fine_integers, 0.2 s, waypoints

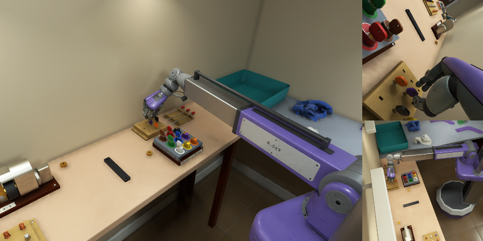R 792 286 77, 30 15 -94, -44 90 0, 16, tips 15 32 122, 24 63 123, 6 63 123, -9 32 78, -18 32 70. Base. Camera -134 577 684, 76 -37 -54, -39 -92 8
79195,28632,7703,-6310,27288,1171,1649,1470,3153,12240,2377,6279,12289,644,6324,12266,-874,3171,7807,-1824,3224,7010,0,0,0

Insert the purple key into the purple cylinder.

79199,28677,6811,-6304,27284,1174,845,1470,3703,12190,2377,5779,12189,644,5924,12266,-867,3126,7707,-1796,3255,7087,-6,24,0
